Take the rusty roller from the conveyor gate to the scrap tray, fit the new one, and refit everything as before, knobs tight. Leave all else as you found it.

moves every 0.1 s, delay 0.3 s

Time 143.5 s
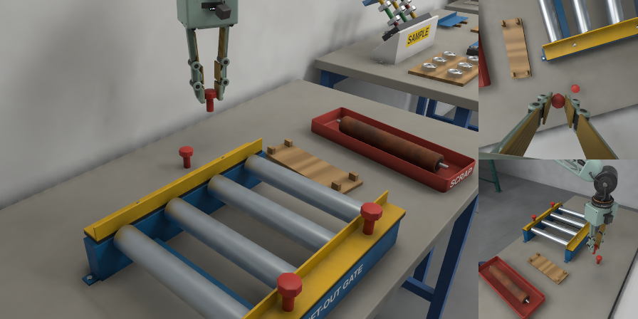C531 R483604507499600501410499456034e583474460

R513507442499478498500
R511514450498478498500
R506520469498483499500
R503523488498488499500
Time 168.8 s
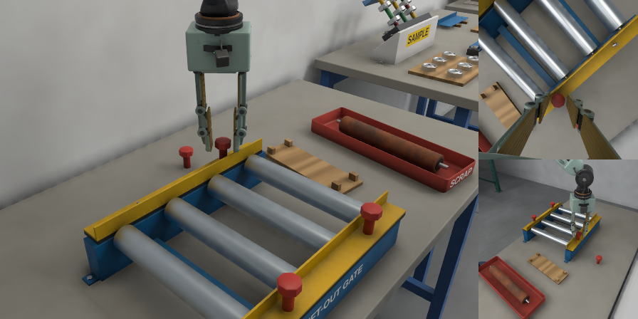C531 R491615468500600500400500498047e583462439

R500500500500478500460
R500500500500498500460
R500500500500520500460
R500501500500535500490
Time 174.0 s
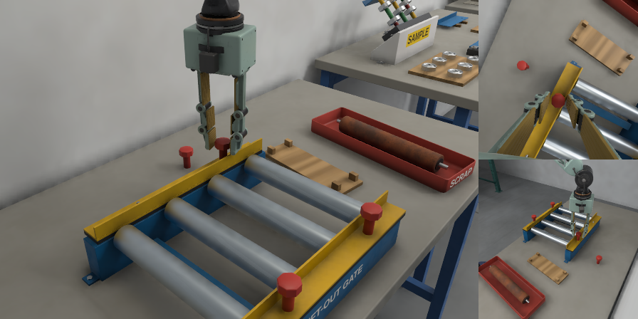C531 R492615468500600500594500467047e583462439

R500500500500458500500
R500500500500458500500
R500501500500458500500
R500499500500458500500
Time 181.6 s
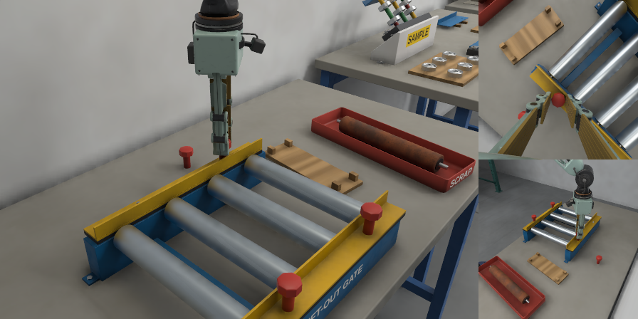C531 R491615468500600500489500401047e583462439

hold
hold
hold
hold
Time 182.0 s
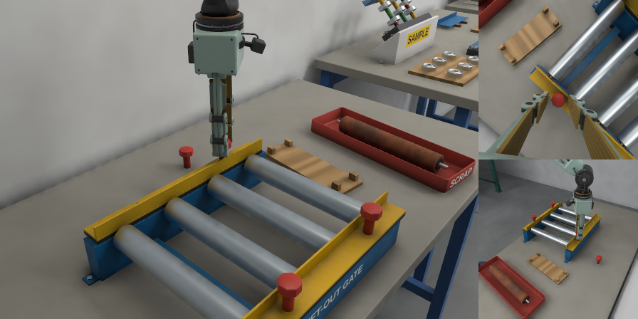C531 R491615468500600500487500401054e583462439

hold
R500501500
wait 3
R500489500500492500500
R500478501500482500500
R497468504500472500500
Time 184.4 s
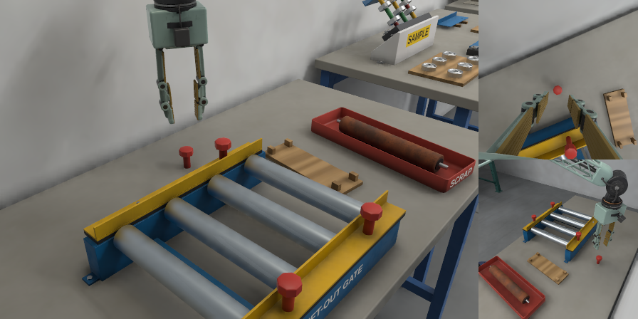C531 R467615500501600499594499535054e571492457

hold
hold
hold
R499502500
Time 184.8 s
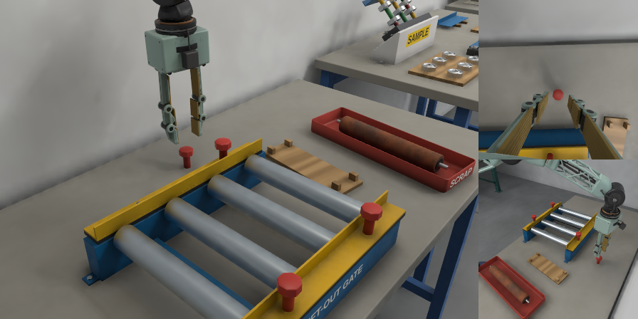C531 R467626500501600500579500561054e568499458

R499508500
R499516501
R500524501
R500528500
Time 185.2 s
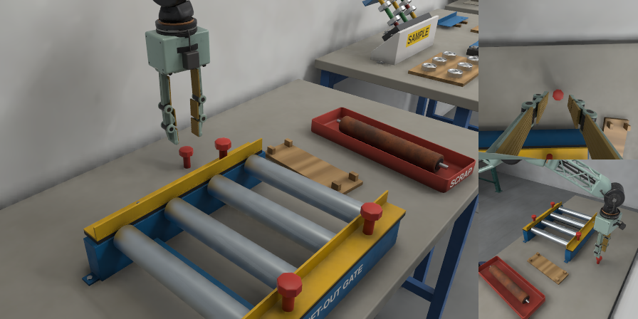C531 R467626500500600500579500561054e568499458

R500525500
R500517500501500501500
R500508500
hold
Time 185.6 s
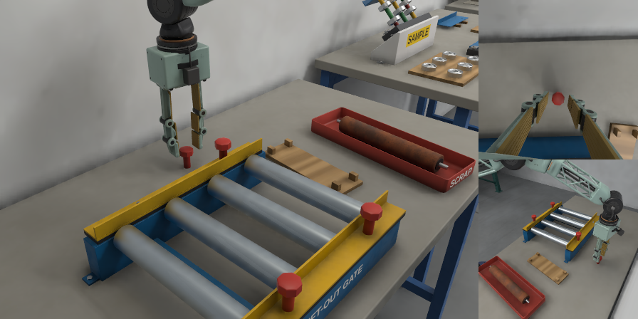C531 R467636500501600499579500561054e567504459

hold
R501499500500500500460
R500500500500500500460
R500500500500500500460
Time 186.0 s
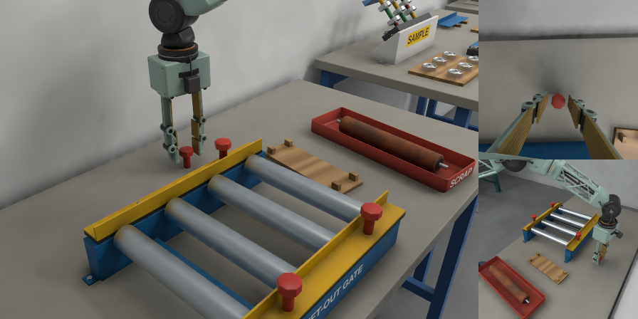C531 R467639500500600500579500561054e566506459

R500500500500500500460
hold
hold
hold
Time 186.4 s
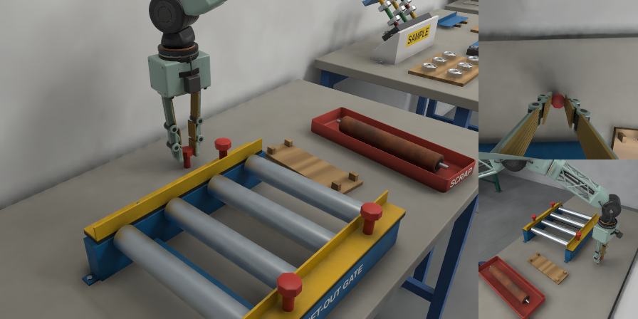C531 R467639500500600500579500561034e566506459

hold
R500490500500491500500
R500478500500481500500
R500463500500470500500
R499456500500462500500
R500455497500458499500
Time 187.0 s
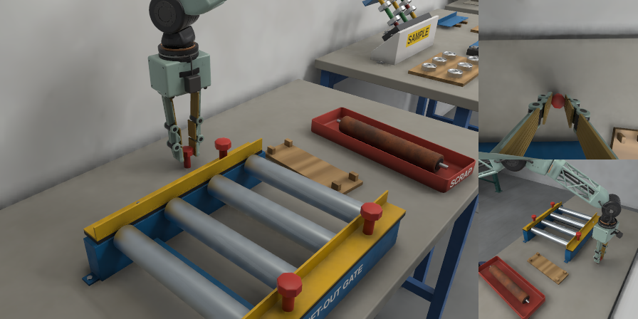C531 R467638500500600500576500565034e566505459

R499457494500458499500
R498463489500458498500
R497468484500457499500
R496475478500457499500
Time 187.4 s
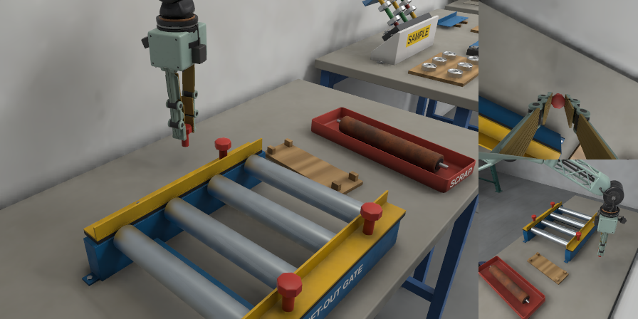C531 R467621500499600501534500594034e570495457

R495479473500457499500
R494485468500458499500
R493491463499458499500
R492494458499457499500
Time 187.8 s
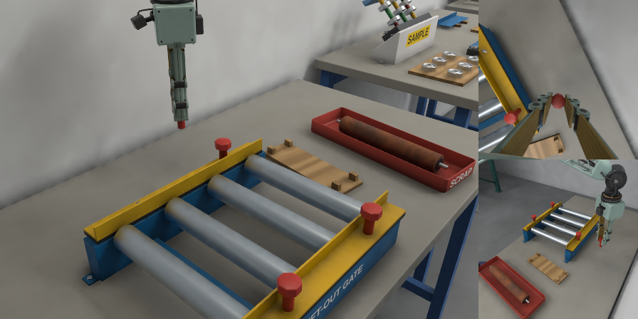C531 R466607494499600501472499596034e571488453

R491497455499457500500
R491500453500458500500
R491500453500458500500
R491500452499457500500
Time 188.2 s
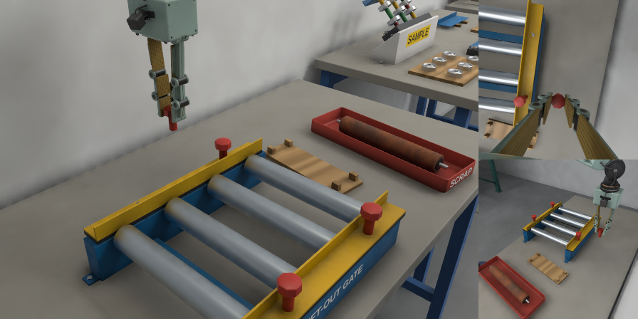C531 R463602478500600500420500561034e570484444

R491500452499457500500
R491500452499457500500
R491500453499458500500
R492500453499458500500
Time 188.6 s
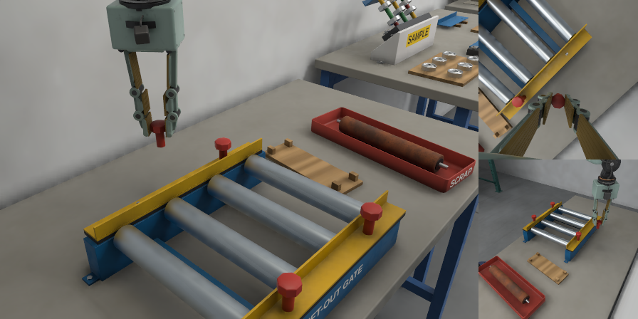C531 R459602458500600501400500502034e568482432

R492502455499458500500
R493509463499458500500
R494517473499461500500
R497522486499469500500
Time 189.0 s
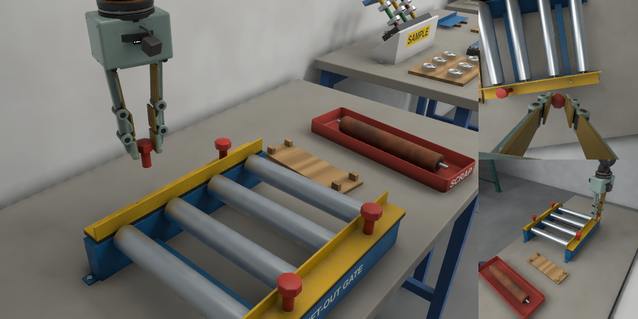C531 R455602438500600501418500442034e566482421

R499519495499479500500
R500510500499489501500
hold
R501499500
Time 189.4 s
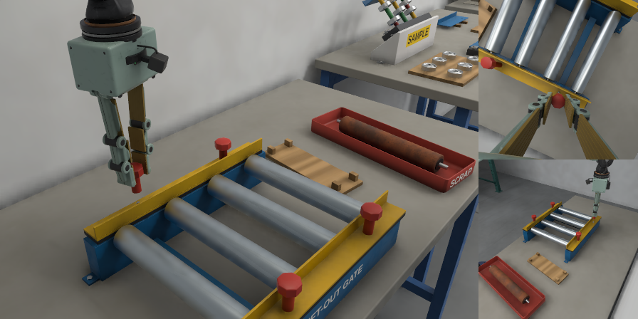C531 R453608426501600501461501408034e563486415

hold
R500501500
R500502499
R501505499
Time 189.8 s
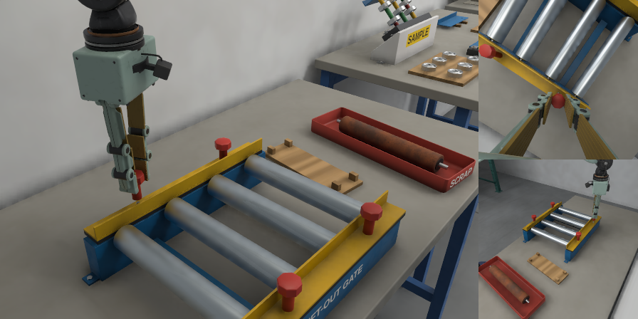C531 R453611426500600500471500404034e563486415

R501506499
R500505500
R500505500
R500505500
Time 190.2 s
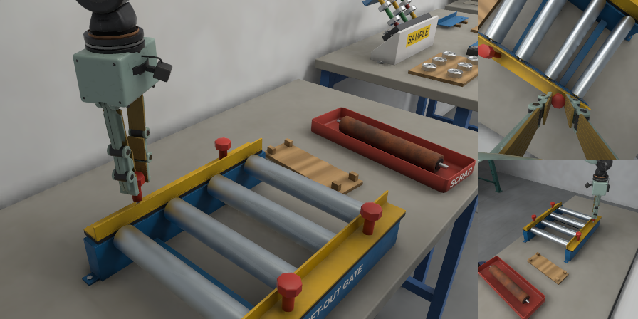C531 R453612426500600500470500404034e563486415

R500506500
R500505500
hold
hold
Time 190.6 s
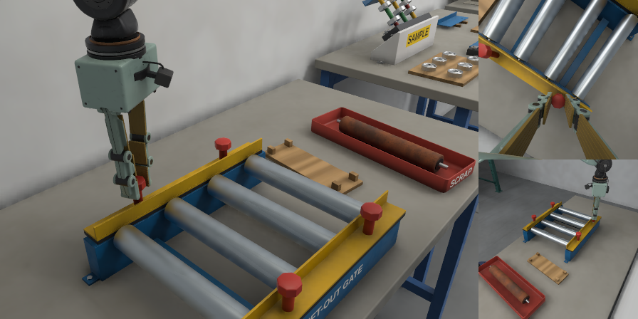C531 R453614426500600500470500404034e563487415

R500502500500517500500
R500502500500534500500
R500502500500542500500
R500502500500543500500
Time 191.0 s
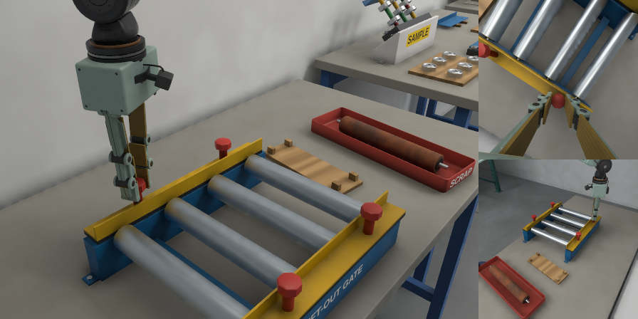C531 R453615426500600500470500405034e562488415

R500502500500543500500
R500502500500542500500
R500502500500542500500
R500502500500543500500
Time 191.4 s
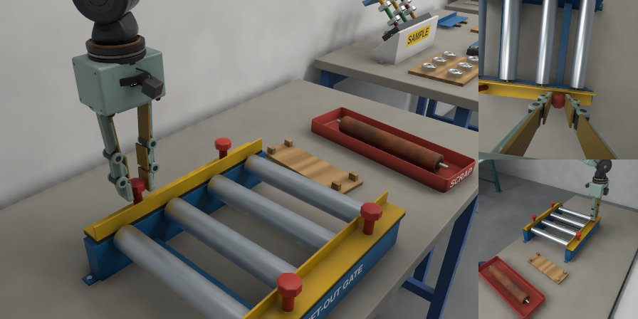C531 R453615426500600500425500434034e562488415

R500502500500543500500
R500502500500543500500
R500502500500542500500
R501502500500543500500
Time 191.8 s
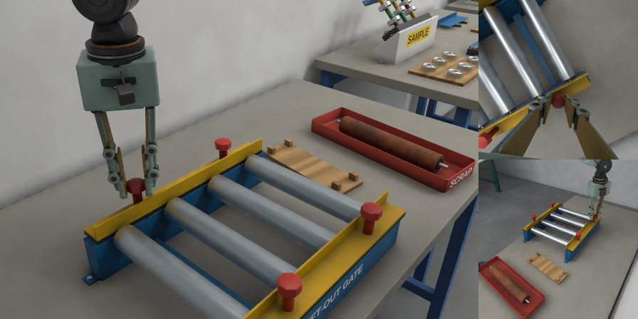C531 R453615426500600500400500490034e562488415

R501502500500543500500
R501502500500542500500
R501502500500542500500
R501502500500543500500
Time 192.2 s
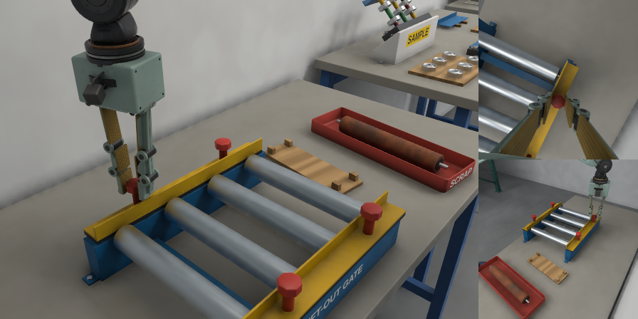C531 R453615426500600500414500550034e562488415

R501502500500543500500
R501502500500543500500
R501502500500543500500
R501502500500542500500
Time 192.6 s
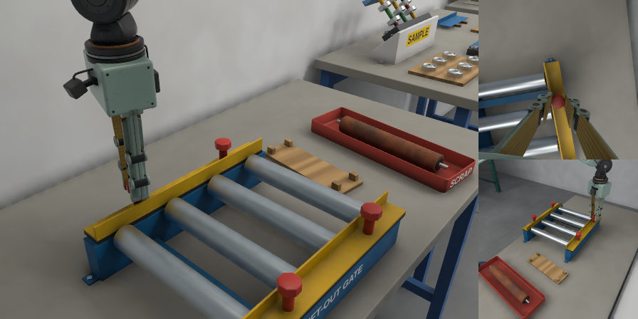C531 R452615426500600500459500591034e562488415

R501502500500542500500
R501502500500542500500
R501502499500543500500
R501502499500543500500
